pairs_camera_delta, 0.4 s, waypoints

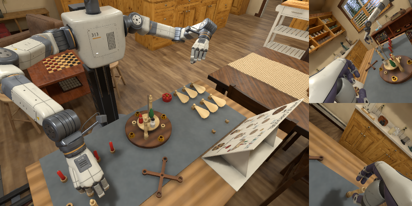R -176 253 548, -1 73 68, 61 54 -58, 30, tips 15 24 124, 24 69 125, 6 69 125, -10 40 66, -21 39 59. L 198 -200 896, -18 92 34, 37 -26 89, 18, tips 17 -24 107, 17 -70 108, 7 -44 74, -10 -40 66, -21 -39 59. Base. Camera 746, 2 -74 -68

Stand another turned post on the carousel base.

R: position x=-21 y=+31 z=-31 rotation rx=-0.3 ry=-0.1 rz=+0.0 thumb thumb_x=+0 thumb_y=+0 thumb_z=+0 index index_x=+1 index_y=+0 index_z=+0 middle middle_x=+0 middle_y=+0 middle_z=+0 ring ring_x=+0 ring_y=+0 ring_z=+0 little little_x=+0 little_y=+0 little_z=+0 | L: position x=+0 y=+0 z=+0 grip=+1 thumb thumb_x=+0 thumb_y=+0 thumb_z=+0 index index_x=-1 index_y=+0 index_z=-1 middle middle_x=+0 middle_y=+0 middle_z=-1 ring ring_x=+0 ring_y=+0 ring_z=+0 little little_x=+0 little_y=+0 little_z=+0
